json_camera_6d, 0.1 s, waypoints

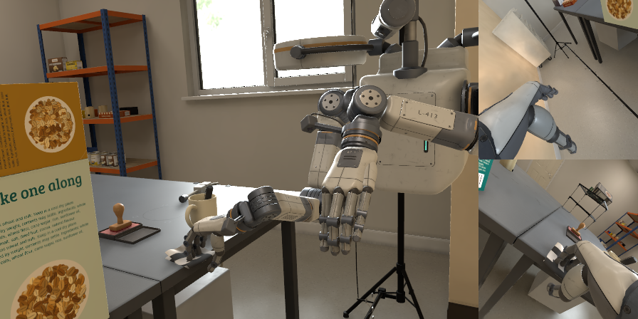R -88 235 954, -23 91 34, -84 -37 41, 43, tips 15 19 124, 21 76 125, 4 78 126, -13 73 122, -27 75 110. L 166 119 673, 7 98 17, 53 -18 82, 96, tips 15 12 123, 21 -106 124, 4 -106 125, -13 -107 122, -28 -104 102. Camera 1136, -7 -98 -17
{"right": {"position": [-0.088, 0.235, 0.954], "rotation": [-0.493, 0.192, -0.848, -0.838, -0.365, 0.405], "gripper": 0.043, "thumb": [0.015, 0.019, 0.124], "index": [0.021, 0.076, 0.125], "middle": [0.004, 0.078, 0.126], "ring": [-0.013, 0.073, 0.122], "little": [-0.027, 0.075, 0.110]}, "left": {"position": [0.166, 0.119, 0.673], "rotation": [-0.842, -0.038, 0.538, 0.535, -0.183, 0.825], "gripper": 0.096, "thumb": [0.015, 0.012, 0.123], "index": [0.021, -0.106, 0.124], "middle": [0.004, -0.106, 0.125], "ring": [-0.013, -0.107, 0.122], "little": [-0.028, -0.104, 0.102]}}

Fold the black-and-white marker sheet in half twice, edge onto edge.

{"right": {"position": [-0.089, 0.235, 0.954], "rotation": [-0.493, 0.192, -0.848, -0.844, -0.341, 0.413], "gripper": 0.036, "thumb": [0.015, 0.021, 0.124], "index": [0.021, 0.072, 0.125], "middle": [0.004, 0.072, 0.126], "ring": [-0.013, 0.072, 0.122], "little": [-0.027, 0.074, 0.110]}, "left": {"position": [0.166, 0.118, 0.673], "rotation": [-0.843, -0.038, 0.537, 0.534, -0.183, 0.825], "gripper": 0.096, "thumb": [0.015, 0.012, 0.123], "index": [0.021, -0.106, 0.124], "middle": [0.004, -0.106, 0.125], "ring": [-0.013, -0.107, 0.122], "little": [-0.028, -0.104, 0.102]}}
